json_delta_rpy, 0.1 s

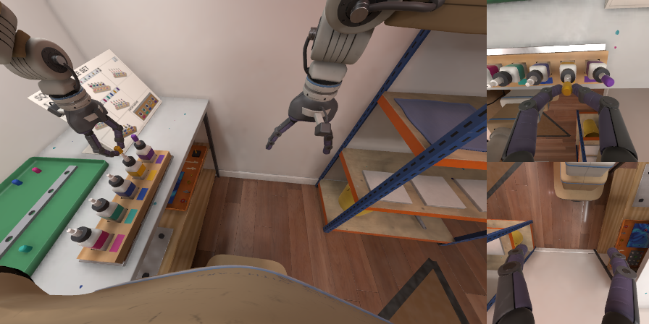R 398 -100 1070, 0 0 -100, 0 100 0, 126, tips 0 -74 146, 0 74 147. L 380 414 1024, 0 -1 -100, 100 3 0, 11, tips 0 13 146, 0 -14 146. Base. Camera 96 9 1378, 61 7 -79, 11 -99 0

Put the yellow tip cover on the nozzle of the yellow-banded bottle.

{"left": {"position": {"x": -0.3, "y": 0.3, "z": -2.3}, "grip": 0.00}}
